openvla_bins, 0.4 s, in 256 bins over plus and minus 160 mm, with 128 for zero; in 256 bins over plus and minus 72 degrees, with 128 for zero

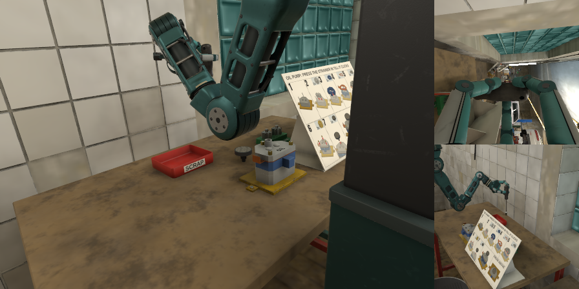R -42 -281 847, 48 -29 83, 46 -72 -52, 31, tips 0 -20 149, 18 10 150, -26 15 151. Base. Camera 346, -8 -94 -34

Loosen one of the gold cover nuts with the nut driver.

128 128 128 128 128 128 27 128 128 128 128 128 129 129 128 128 99 128 128
